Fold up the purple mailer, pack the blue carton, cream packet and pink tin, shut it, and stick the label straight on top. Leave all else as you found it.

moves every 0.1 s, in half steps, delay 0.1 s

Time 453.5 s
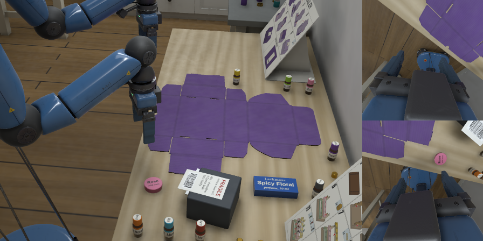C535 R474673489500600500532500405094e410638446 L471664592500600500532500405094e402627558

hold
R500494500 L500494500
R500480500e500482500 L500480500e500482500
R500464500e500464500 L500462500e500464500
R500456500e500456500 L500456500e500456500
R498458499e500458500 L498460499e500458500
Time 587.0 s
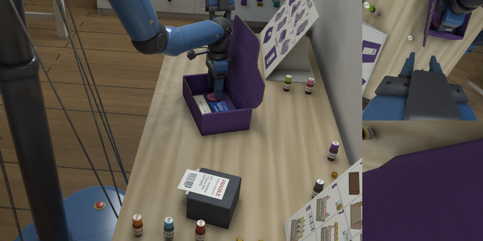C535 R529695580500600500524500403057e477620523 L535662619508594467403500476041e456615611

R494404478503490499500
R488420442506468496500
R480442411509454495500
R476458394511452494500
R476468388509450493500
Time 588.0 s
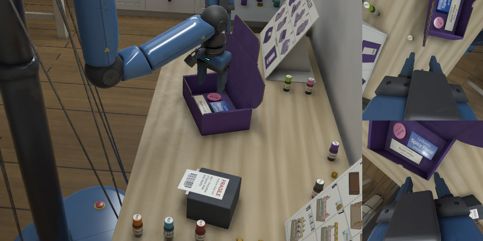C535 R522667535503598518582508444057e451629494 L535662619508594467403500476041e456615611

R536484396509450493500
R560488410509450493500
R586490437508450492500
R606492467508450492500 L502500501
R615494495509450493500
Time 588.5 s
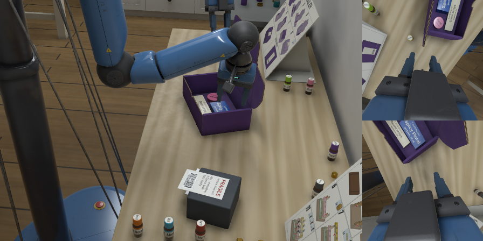C535 R537663513498596529599505488057e458628494 L535662619508594467403500476041e456615611

R614496518509450493500
R590496523507462494500
R548496514504480495500
R515498504502492496500
R502498501
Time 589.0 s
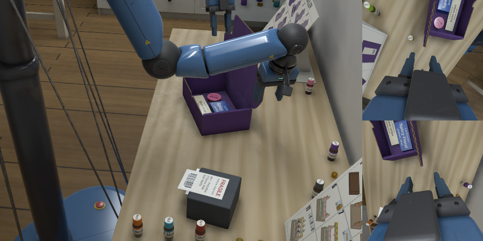C535 R560663516491594533598501522057e486622494 L535662619508594467403500476041e456615611

hold
hold
hold
hold
hold
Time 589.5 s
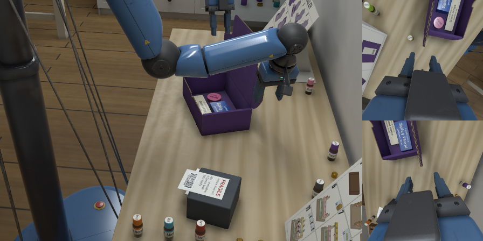C535 R560663516492594533597500522057e486621494 L535662619508594467403500476041e456615611

hold
R499498502
hold
R500500500
hold
R498500504500500500483 L502500496
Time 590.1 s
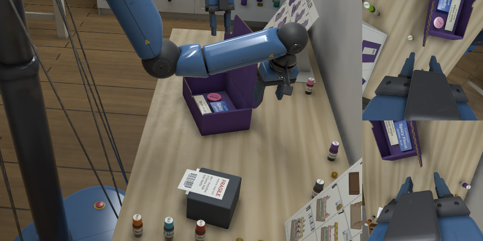C535 R560662516492594533597500522057e486621494 L535662619508594467403500476041e456615611

R494500524 L507500475
R489500545 L510498452
R487498555500498500500 L511498444
R488498554 L513500445
R491498537 L510500461
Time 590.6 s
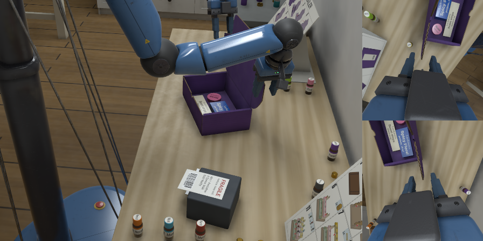C535 R558663524492594533597500523040e485622497 L537662610508594467403500476041e456615607

R496500520 L506500481
R499500508 L503498493
hold
hold
hold
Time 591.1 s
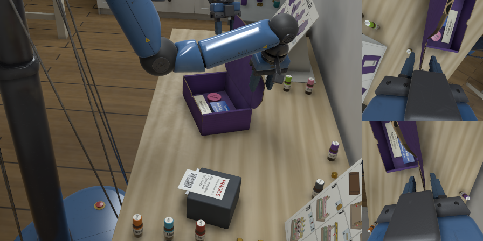C535 R557663530492594533597500523040e484622499 L539662605508594467403500476041e457615605

hold
hold
R498498499 L497500501
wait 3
R500500500500500500460 L500498500500500500460
hold
hold
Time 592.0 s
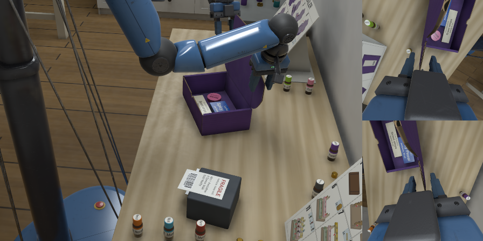C535 R557662530492594533597500523040e484622499 L539662605508594467403500476041e457615605

hold
hold
hold
hold
hold
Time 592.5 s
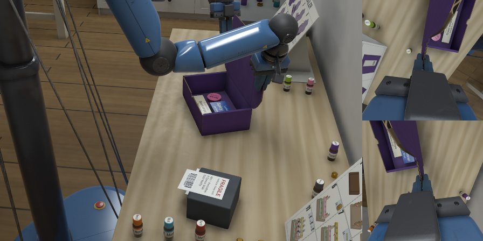C535 R557662530492594533597500523006e484622499 L539662605508594467403500476007e457615605

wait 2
R496500500500508500500 L496500498500492500500
R490500498500522500500 L491500496500478500500
R481500498501544498500 L482500492501456498500
R470500500501570498500 L473502486501430498500
R461500505502590496500 L468502478500412496500
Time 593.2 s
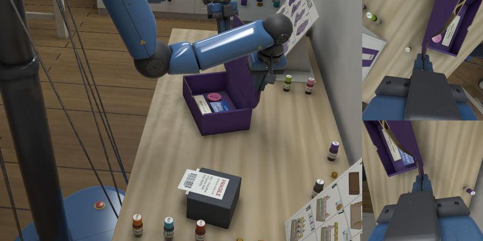C535 R555662530498594534600500505006e478624498 L537662604514594469409500459006e451618604

R460502511502598496500 L469502471500402496500
R462502517503598497500 L475504467498402495500
R467504521506594496500 L482504466496406494500
R472506525508590492500 L486506466495410491500
R476506527510584491500 L489508465495416487500
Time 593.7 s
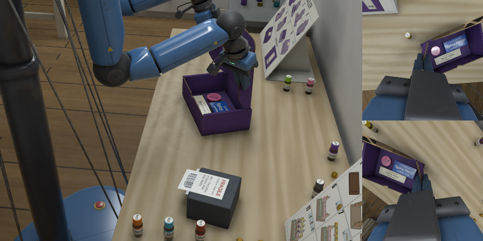C535 R545663533530592524567497425006e454629495 L529662597538592493475503403007e430627595

R477508523514572488500 L489510469494428482500
R477512514515550480500 L484514476497450477500
R472518503514528471500 L477520483501472468500
R469526496512512462500 L471528487504488460500
R466532492512504457500 L466534492508496456500
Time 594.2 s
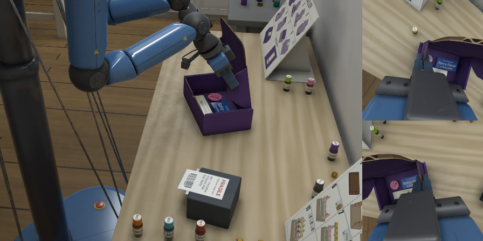C535 R539666537556582510515502401006e440628486 L526665590555582517532498405006e415629593

R467534490513502455500 L467536495511500455500
R473536491512500457500 L471538496510500456500
R481534494510500461500 L479536498508500460500
R485532496511500465500 L486534498507500464500
R488528497509500473500 L488530497506500470500
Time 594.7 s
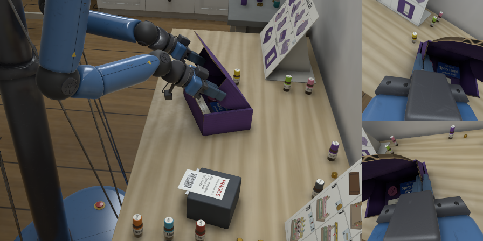C535 R531674535585551516515506401006e428623471 L518674588583551524532494405007e395628598

R490522498506500481500 L490524498504500480500
R494512499504500486500 L494516499502500486500
hold
hold
L497502501
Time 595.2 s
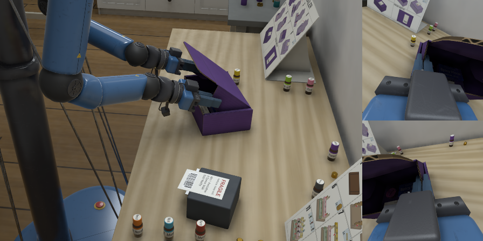C535 R529679535592534519517508402006e430623468 L516679588591534526530492405006e395627600

R500500500
L498502499500500500524
R500500500
hold
L499502502
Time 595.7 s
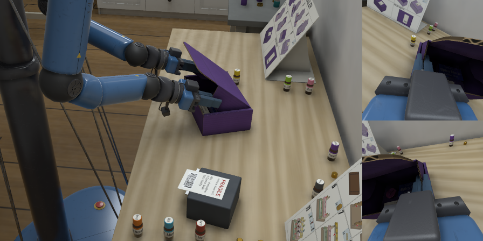C535 R529679535592534519517508402006e430623469 L516679587591534526530492405006e395627600

hold
hold
L488494497
L459484489
L439478496
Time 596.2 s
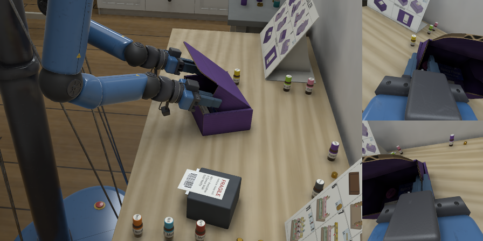C535 R529679535592535519517508402006e430623468 L515679587590534526530492405030e394627600

L444480524
L459486539494502504500
L472490525481504509500
L481488505470506513500
L486486496468506514500
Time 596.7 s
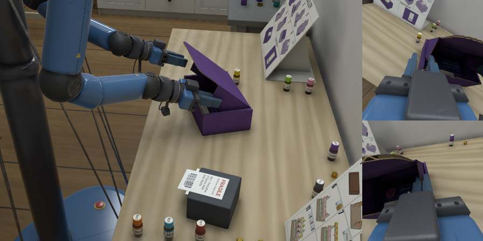C535 R529679535592535519517508402006e430623469 L502674592589539522529487405030e380623605

L489486495468506513500
L489490495471506512500
L488490497473506512500
L488490497473506512500
L486490496470506513500
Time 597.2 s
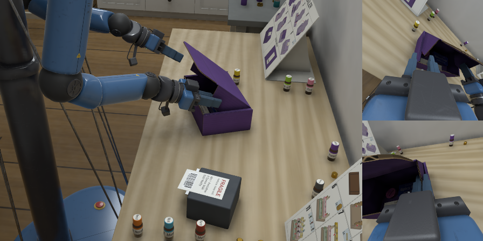C535 R529679535592534519517508402006e430623469 L498671591584554504527463411030e372620598

L486488496468508514500
L487486494466508514500
L485482494458510517500
L481476494443512526500
L483466495433514530500
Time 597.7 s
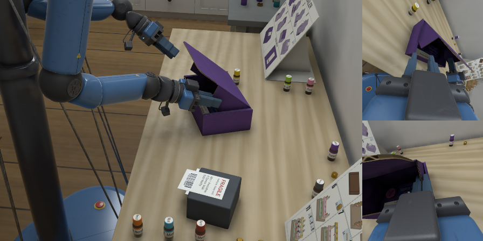C535 R529679535592534519517508402006e430623469 L494668590575562479529440425030e372620585

L498462499425516533500
L515464506420518535500
L529472514417520536500
L540482517416520538500
L543490516421518538500
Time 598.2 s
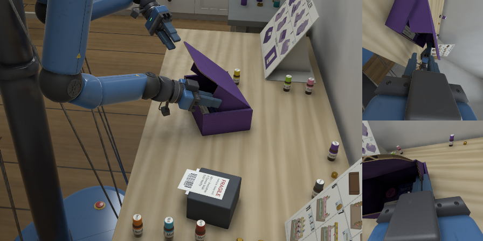C535 R529679535592535519517508402006e430623468 L495658591551547428543414474030e400628587

L539494515429516533500
L535496493446512525500
L531498444472506514500
L521500415
L509500439
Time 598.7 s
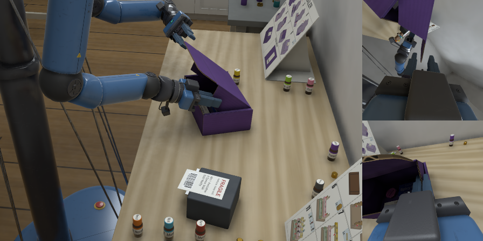C535 R529679535592534518517508402006e430623468 L506657589532509406564425515030e423628602

L504500476
hold
L500500500
hold
hold
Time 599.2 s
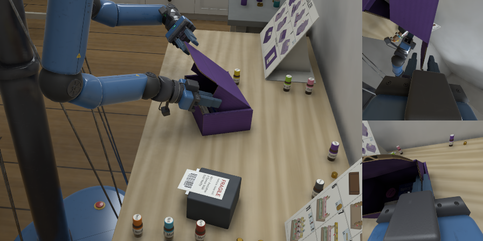C535 R529679535592534518517508402006e430623468 L507656580533510406564425515030e421628599

hold
R500500500502500501540 L500500500500500500479
R500500500502500501540
R500500500500500500540
R500500500500500500540
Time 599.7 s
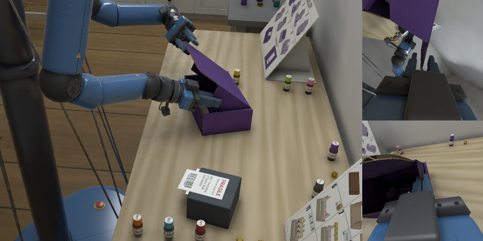C535 R529679535592534519517508402006e430623469 L507657580533510406564425515028e421628599

R500500500500500500540
R500500500500500500540
R500500500500500500540
R500498500500500500540
R500498500500500500533
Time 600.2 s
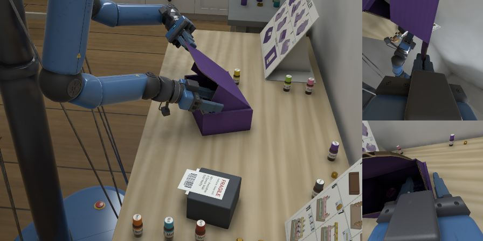C535 R529679535592535519517508402061e430623469 L507656580533510406564425515009e421628599

hold
hold
hold
R498500499
R474490495
R445478487
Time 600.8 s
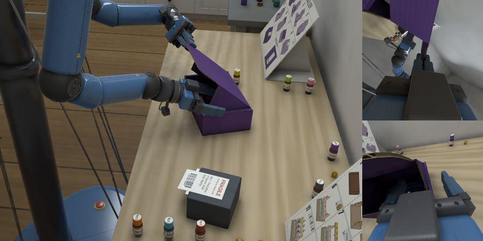C535 R529679535592535519517508402094e430623468 L507656580533510406564425515009e421628599

R448478465
R468484443 L498500499
R458470441500498511500
R434448452499496523500
R431428468498494530500
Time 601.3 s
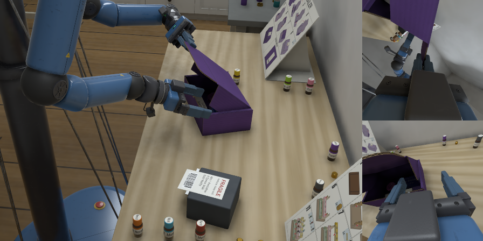C535 R516673524590538519517508402094e424615453 L507657580533509406564425515009e421628599

R447414486497494532500
R480416511498494530500
R512428533497494527500
R541440552498496525500
R562452568499494528500
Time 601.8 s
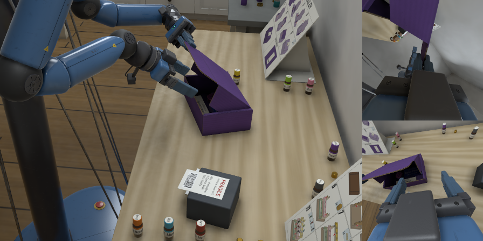C535 R506652523575562522519511403094e415607446 L507656580533510406564425515009e421628599

R577470574497492532500
R583488575497492532500
R584510573497492532500
R582526572497492532500
R576542567497494532500
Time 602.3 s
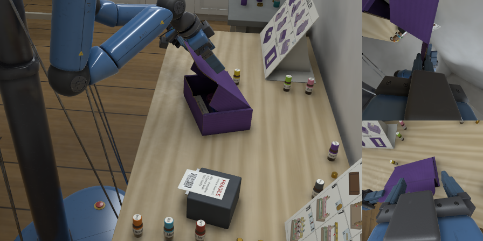C535 R527647543553581525522515404094e436627483 L507657580533509406564425515009e421628599

R571556563498494534500
R562570557498494534500
R556580552497494532500
R548590545497494532500
R538598538497494532500
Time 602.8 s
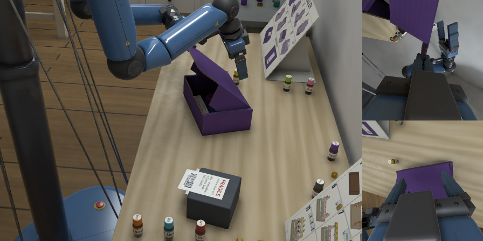C535 R546664560524594525522520405094e466627503 L507657580533510406564425515009e421628599

R529596530498494530500
R521586522499496523500
R514580517499496522500 L500500500499500497500
R503560508498498514500 L500504500510502467500
R489532500 L502508501521506431500
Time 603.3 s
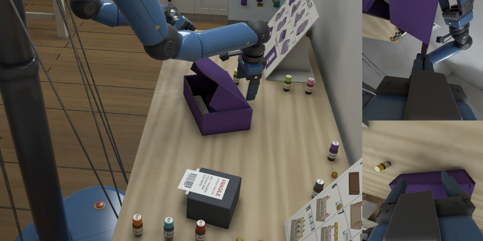C535 R554688568496597524522524405094e487618515 L507657580533509406564424515009e421628599

R486514496 L497516501525504411500
R493504497501500498500 L492522499526502404500
L492526499524500404497
L498528499521500405500
L504528500521498405500
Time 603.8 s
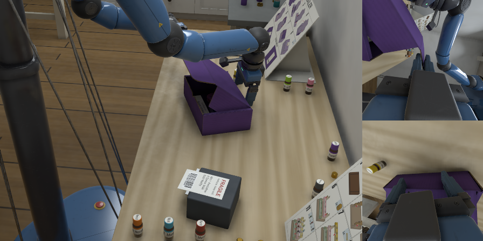C535 R552693568495597524522524405094e488618515 L506661580535502406490401494011e422628600

L510528502523498405506
L512526503522498407500
L514522502522498414500
L513516501518498434500
L508508501510500467500
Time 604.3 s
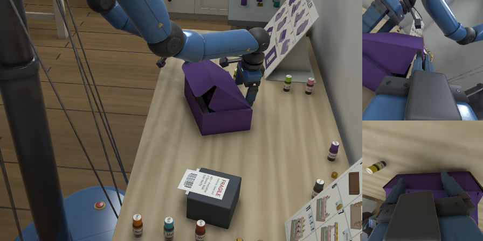C535 R552693568495597524521524405094e488618515 L508669581532490406419445478009e434624607

L502502501504500491500
hold
L498500499500500500510
L498496499496502515505
L497490501491502537500
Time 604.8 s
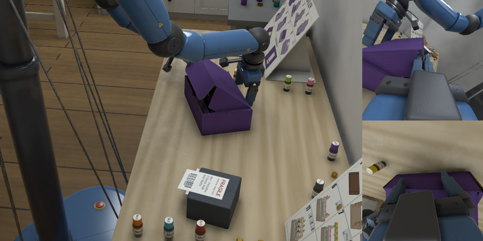C535 R552693568495597524521524405094e488618515 L509670581531489405412458476009e439623609

L496486500487502551500
L496486500487502555500
L497480503485502565500
L497472507481500579500
L499468513480500583500
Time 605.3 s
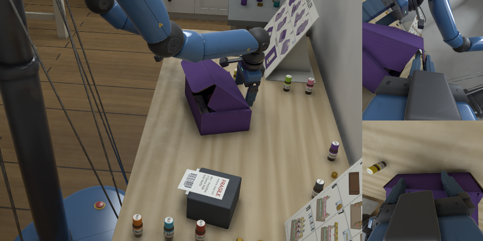C535 R552693568495597524521524405094e488618515 L508666581533494406442420485014e430626605

L499466523480500576500
L501470533482500566500
L501478539487500546500
L504480537499500528500
L508476521523496517500
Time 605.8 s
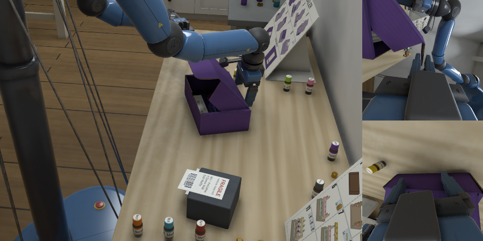C535 R552693568495597524521524405094e488618515 L508658588535501406503400500014e426627604

L515470506546492509500
L515466500560492506500
L518460499570490508500
L522460485567490507500
L524470454548494505500
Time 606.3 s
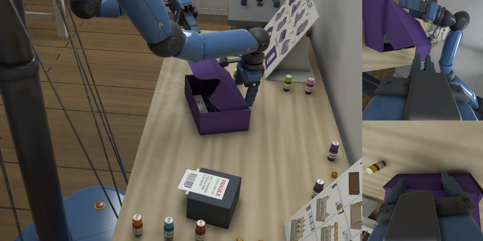C535 R552693568495597524521524405094e488618515 L512650591539545420516411458014e420628599

L525482426529496504500
L522494409
L506514411506506492500
L480542426509514480500
L461560449513520471500
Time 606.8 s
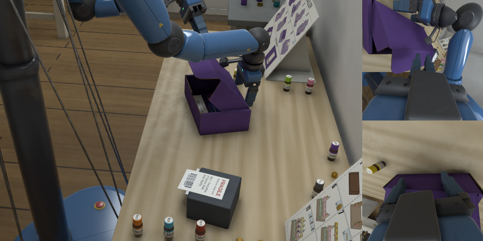C535 R552693568495597524521524405094e488618515 L517647572540565435518425436014e418628595

L457566468518526464500
L464566482524528454500
L475564492530528445500
L490558498534526441500
L502550501538524438500
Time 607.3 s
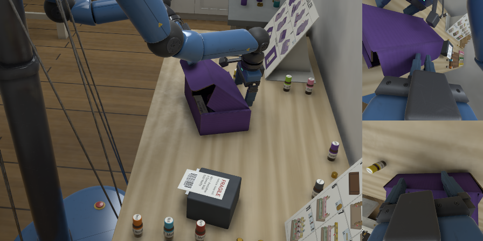C535 R552693568495597524521524405094e488618515 L508664564549561438474442423013e400628593

L507538503540522441500
L514528504541518446500
L520522504538514451500
L520520504535512459500
L514520502530512470500
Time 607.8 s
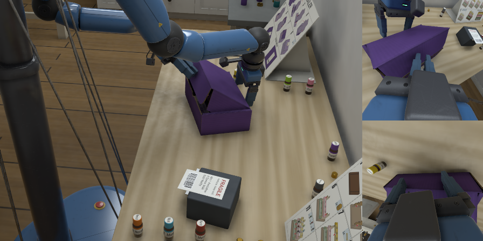C535 R552693568495597524521524405093e488618515 L510673564568550447441496420013e392627593

L506522501523510482500
L501524498516510487500
L499526497512508492500
L499526497511506496500
L499522497508506497500
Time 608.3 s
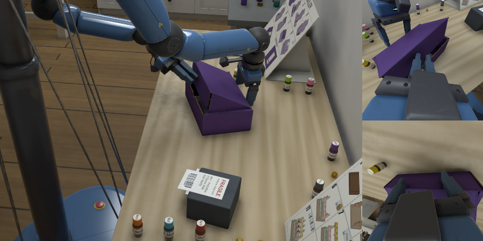C535 R553692568496597524521524405093e488618515 L510679564573547450435524428013e391627593

L502516496
L503510497
L505504498
L505502498498500504500
hold
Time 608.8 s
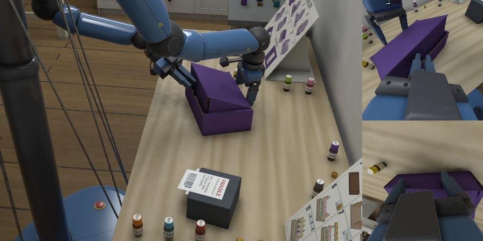C535 R553692568495597524521524405093e488618515 L509682564572547449433528431013e391627593

L507500499
hold
R496484498 L496498509501510503500
R498446499499500502500 L474492530501532503500
R496416498497500501500 L458486552500548500500
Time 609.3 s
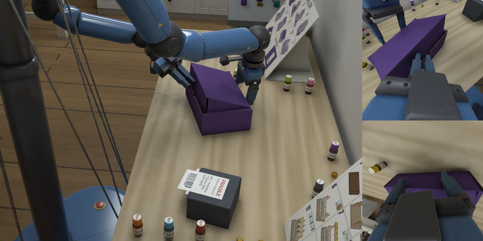C535 R553690568495597524521524405094e488618515 L507682565568549445428527436013e392627593

R475418493492500499500 L459486570498556499500
R446430488486500498500 L466490583497558501500
R422446484479500498500 L482490597499550502500
R404460481476500496500 L498488606499540502500
R406494481477500497500 L509486611499530502500
